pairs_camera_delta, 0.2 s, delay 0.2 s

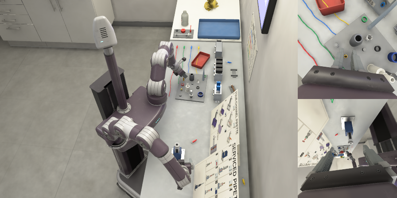R 180 353 1585, 7 -16 99, -99 7 8, 94. L 284 -190 2264, 53 35 77, 45 65 -61, 25. Base. Camera 1707, -10 -64 -76

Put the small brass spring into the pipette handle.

L: position x=-1 y=+8 z=+10 | base forward=+0 left=+0 turn_left=+0.0
